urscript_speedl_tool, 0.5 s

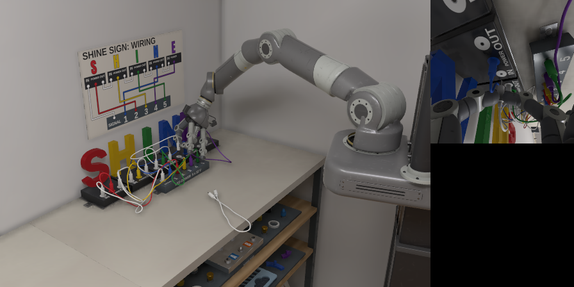R -141 727 1673, -50 82 -29, 50 0 -86, 4, tips 0 -17 160, 30 126 156, 0 10 161, -30 124 158. Base. Camera 804, 0 40 92, 100 1 0

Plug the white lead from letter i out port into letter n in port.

speedl(in_tool([0.005, -0.001, 0.009, 0.00, 0.00, 0.00]), a=5)
rq_move(255)
set_thumb([0.000, 0.000, 0.000])
set_index([0.000, 0.000, 0.000])
set_middle([0.000, 0.000, 0.000])
set_ring([0.000, 0.000, 0.000])
set_base([0.000, 0.000, 0.000])
